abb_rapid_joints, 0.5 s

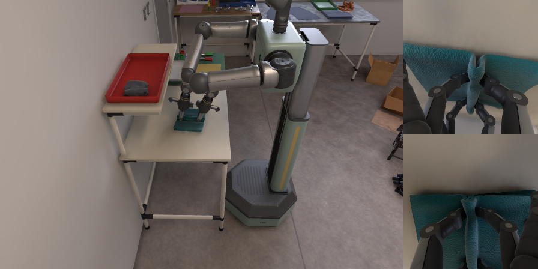R joints 94 6 -126 87 -55 -8 -95, 563 -40 23, 22 -5 -97, -7 -100 3, 5, tips 0 -13 145, 23 93 137, 0 10 146, -23 93 137. L joints 86 6 -118 107 -59 -34 92, 454 -35 23, 36 -12 -92, 11 99 -9, 7, tips 0 19 144, 23 -98 133, 0 -5 146, -23 -99 133. Torso joints 769. Base. Camera 366 1243 1039, 4 -74 -67, -100 -3 -2
T_ROB_R: MoveAbsJ [93.7,5.8,-126.0,86.6,-55.3,-7.7,-95.0], vmax, fine, tool0;
T_ROB_R: g_MoveTo 5.4;
T_ROB_R: Set_thumb [0.0,-12.7,144.7];
T_ROB_R: Set_index [23.0,92.9,137.0];
T_ROB_R: Set_middle [0.0,10.4,145.6];
T_ROB_R: Set_ring [-23.0,93.0,136.6];
T_ROB_L: MoveAbsJ [85.7,6.4,-117.9,106.8,-59.1,-34.2,91.6], vmax, fine, tool0;
T_ROB_L: g_MoveTo 6.5;
T_ROB_L: Set_thumb [0.0,19.4,143.9];
T_ROB_L: Set_index [23.0,-97.6,133.3];
T_ROB_L: Set_middle [0.0,-4.8,146.0];
T_ROB_L: Set_ring [-23.0,-98.5,132.7];
Set_torso [768.7];
Set_base [0.0,0.0,0.0];

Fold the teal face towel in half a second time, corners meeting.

T_ROB_R: MoveAbsJ [95.9,6.4,-124.5,89.8,-57.5,-7.4,-93.0], vmax, fine, tool0;
T_ROB_R: g_MoveTo 0.2;
T_ROB_R: Set_thumb [0.0,12.2,131.4];
T_ROB_R: Set_index [23.0,79.5,144.6];
T_ROB_R: Set_middle [0.0,-24.9,124.1];
T_ROB_R: Set_ring [-23.0,80.7,143.2];
T_ROB_L: MoveAbsJ [87.4,7.4,-116.3,110.6,-61.9,-33.8,94.7], vmax, fine, tool0;
T_ROB_L: g_MoveTo 0.0;
T_ROB_L: Set_thumb [0.0,-4.3,133.4];
T_ROB_L: Set_index [23.0,-88.4,140.4];
T_ROB_L: Set_middle [0.0,29.0,121.6];
T_ROB_L: Set_ring [-23.0,-89.5,139.3];
Set_base [0.2,0.2,0.0];
